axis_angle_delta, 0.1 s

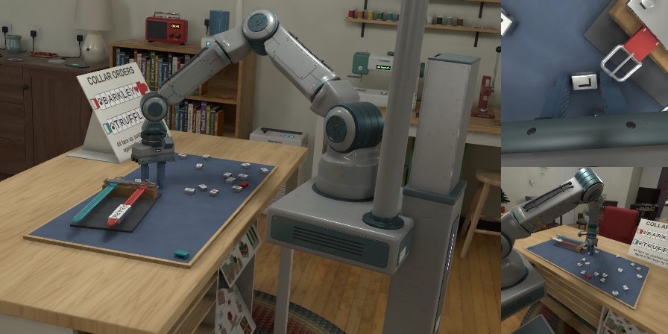R 587 38 24, 0 -1 -100, 41 91 -1, 35. Camera -403 1466 601, 42 -86 -28, -89 -45 6

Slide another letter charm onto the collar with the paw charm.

position: 0.0 0.0 -0.3; rotation: 0.29 -0.93 0.23 0.1
